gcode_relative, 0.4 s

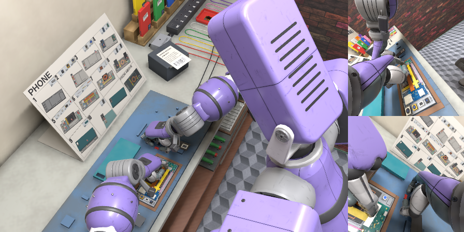R 470 -119 10, 0 0 -100, 100 -1 0, 11, tips 17 28 106, 18 66 108, 6 44 74, -10 40 66. L 416 3 29, 0 -1 -100, 0 100 -1, 0, tips 33 -78 94, 29 -110 122, 5 -40 64, -10 -38 59. Base. Camera 86 478 1057, 30 -55 -78, -88 -47 0

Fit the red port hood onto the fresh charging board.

T1 G91 G1 X0.0 Y0.0 Z0.0 A0.0 B0.0 C0.0 S4.2
T1 M100 (thumb) 0.0 5.2 -0.1
T1 M100 (index) 0.1 -5.1 0.0
T2 G91 G1 X-0.2 Y0.1 Z9.4
